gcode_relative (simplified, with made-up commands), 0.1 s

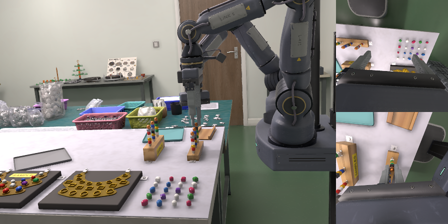R 404 47 959, 0 0 -100, -96 -29 0, 12. L 363 330 1079, 0 0 -100, 0 100 0, 110. Base. Camera 208 1390 1297, 22 -95 -21, -98 -20 -8

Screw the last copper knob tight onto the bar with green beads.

T1 G91 G1 X-0.6 Y-0.2 Z0.0 A0.0 B0.0 C-11.9 S0.0
